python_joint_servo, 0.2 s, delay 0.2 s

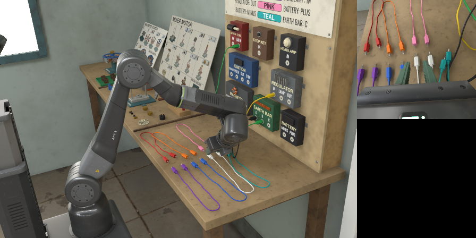R joints 17 35 76 43 86 -116, 537 -39 847, 1 71 -71, 100 -2 0, 29. Torso joints 261. Base. Camera -46 -1096 1541, 36 83 -42, 91 -42 -6
arm.servo_j([0.299, 0.613, 1.322, 0.749, 1.501, -2.024])
arm.gripper.move(0.029)
torso.move(0.261)
base.move(0.000, 0.000, 0.000)

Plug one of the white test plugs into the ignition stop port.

arm.servo_j([0.296, 0.620, 1.321, 0.748, 1.503, -2.033])
